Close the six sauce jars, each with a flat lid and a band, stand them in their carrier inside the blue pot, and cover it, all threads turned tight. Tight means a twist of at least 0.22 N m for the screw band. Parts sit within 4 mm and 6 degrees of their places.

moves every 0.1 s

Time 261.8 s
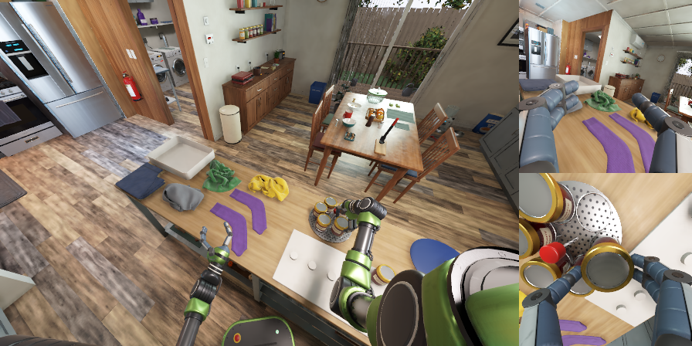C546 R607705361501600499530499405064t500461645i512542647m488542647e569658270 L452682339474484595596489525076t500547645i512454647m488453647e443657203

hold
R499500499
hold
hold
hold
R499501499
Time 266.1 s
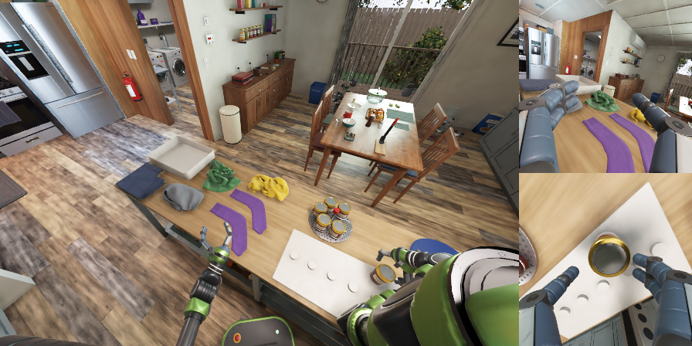C546 R642709307501600500546499411077t500453645i512546647m488547646e572660255 L452682340474483595596489525076t500547645i512454647m488453647e443657204

hold
hold
R501507499t500498500i500502500m500501500
R502515498
R503521498
R502521498
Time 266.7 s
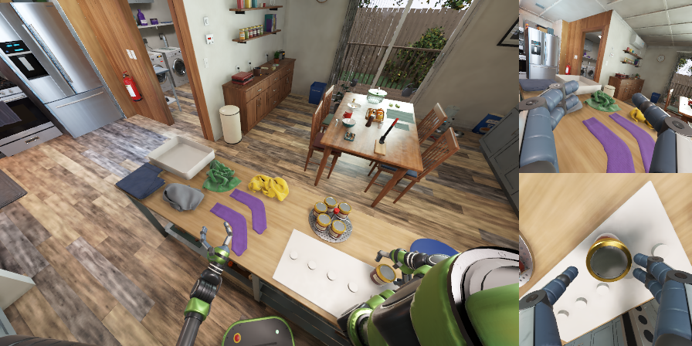C546 R642712307501600499546499411079t500451645i512548647m488547646e572660255 L452682340474483595596489525076t500547645i512454647m488453647e443657204

R501515498
R500508499
hold
hold
R499499499
hold
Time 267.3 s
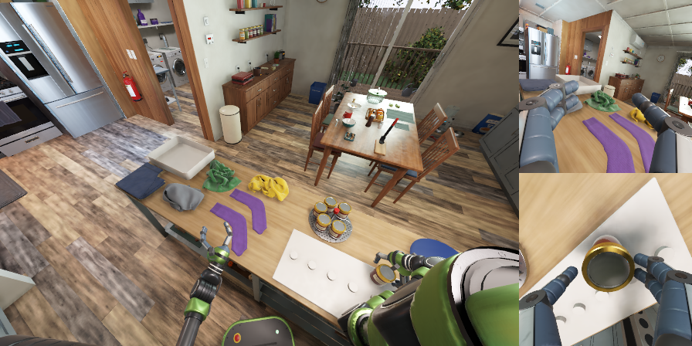C546 R643717307501600499546499411079t500451645i512548647m488547646e572660255 L452682340474483595596489525076t500547645i512454647m488453647e443657204

Rt500505500i500495500m500494500
hold
Rt500505500i500495500
Rt500505500i500500499m500500501
Rt500503500i500498500m500498500
Rt500511499i500491500m500490500
Rt500521496i500482498m500482497
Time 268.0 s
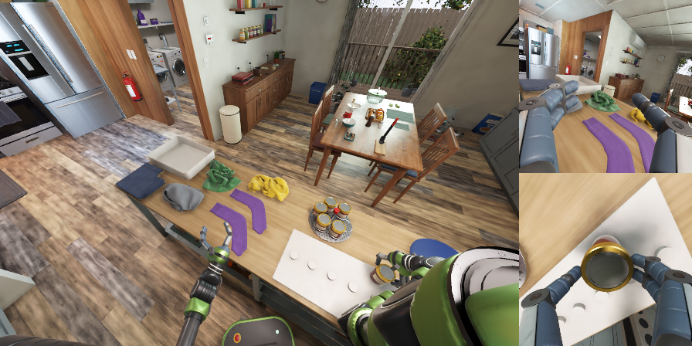C546 R643717306501600499546499411065t500460645i512543647m488542647e572660255 L452682340474483595596489525076t500547645i512454647m488453647e443657204

Rt500528493i500477497m500476496
Rt500524495i500480497m500480497
Rt500523495i500480497m500480497
R499496499t500519497i500483498m500482498
R499492499t500516497i500485498m500484498
R499485501t500515498i500486499m500486499
R499477503t500514499i500487499m500487499
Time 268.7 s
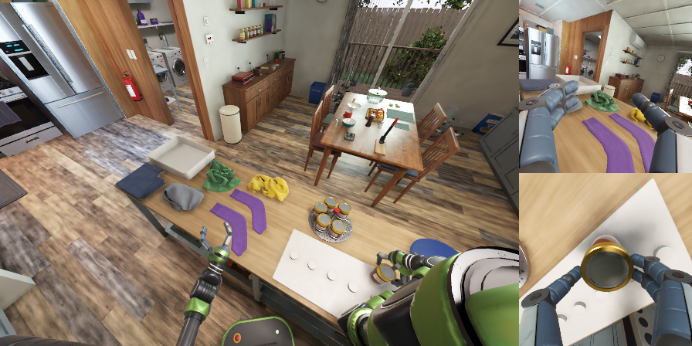C546 R643715306501600499546499411064t500461645i512542646m488541647e572660255 L452682340474483595596489525076t500547645i512454647m488453647e443657204

R496473514500498500500t500513499
R492471531500497500500i500488499m500488499
R488477550500494500500t500514498
R485485565501493500500t500515498i500488499m500488499
R483493573501492501500
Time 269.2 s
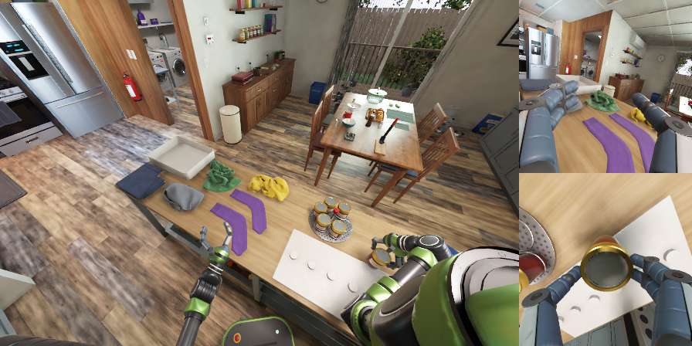C546 R639706323501600499551499414064t500460645i512542647m488541647e575659260 L452682340474483595596489525076t500547645i512454647m488453647e443657204

R482496577501491501500
R481496578501491500500
R480496578501491500500
R478495575501491500500
R476494570501492500500
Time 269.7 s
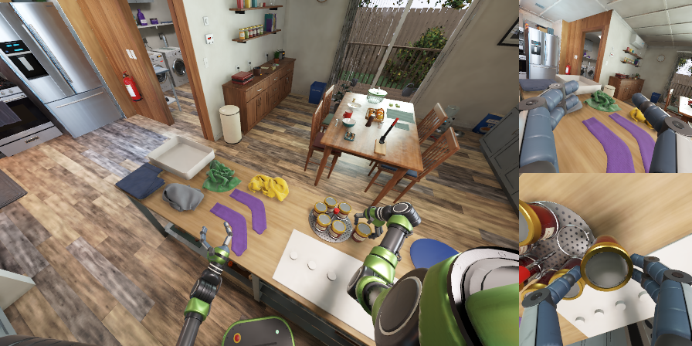C546 R631706355500600499562499421064t500460645i512542647m488541647e583653276 L452682339474484595596489525076t500547645i512454647m488453647e443657203

R477494559501493500500
R480494546501494500500
R485495530
R491497515
R496499505
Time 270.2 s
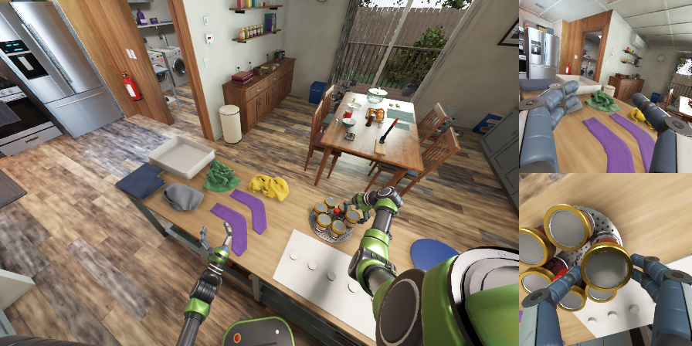C546 R625705371500600500567500426064t500460645i512542647m488541647e585647288 L452682339474484595596489525076t500547645i512454647m488453647e443657203

R498501500
hold
hold
hold
hold
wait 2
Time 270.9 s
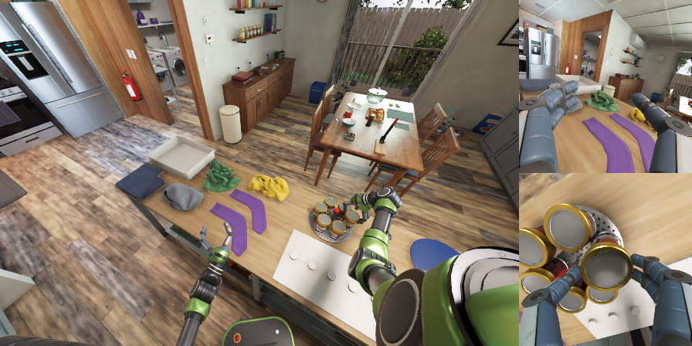C546 R624706371500600500567500426064t500460645i512542647m488541647e585647288 L452682339474484595596489525076t500547645i512454647m488453647e443657203

R499497497
hold
hold
hold
R499500498
R499502498499499499500
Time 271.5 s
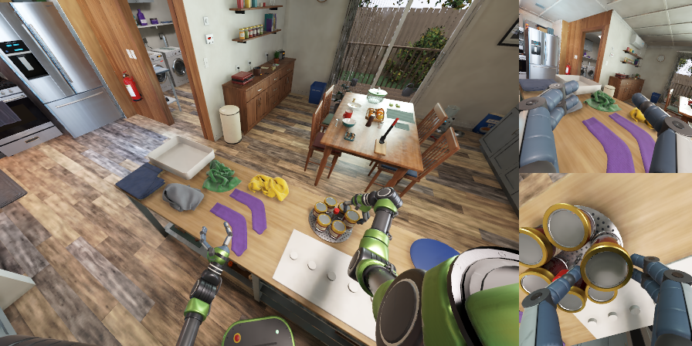C546 R624706371500600500567500426064t500460645i512542647m488541647e585647288 L452682339474483595596489525076t500547645i512454647m488453647e443657203

R499505498
R499507498
R499510499
R499512499
R500514499
